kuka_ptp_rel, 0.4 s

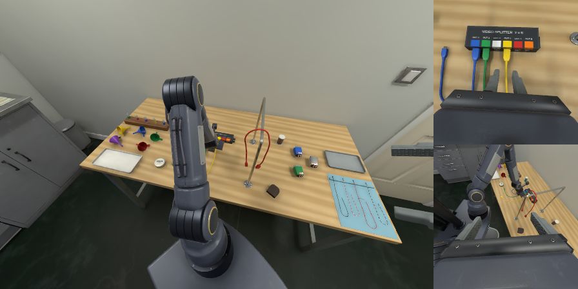R joints -24 3 -4 84 35 93 91, 329 -44 522, -18 79 -59, 94 32 14, 110. L joints 36 29 -11 116 9 -16 155, 412 522 57, 48 36 -80, 55 -84 -5, 28. Torso joints 549. Camera 24 61 741, 43 50 -75, 76 -65 0

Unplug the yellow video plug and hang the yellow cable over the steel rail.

L: PTP_REL {A1 7.69, A2 2.57, A3 7.90, A4 -1.42, A5 0.52, A6 -2.63, A7 -0.88}
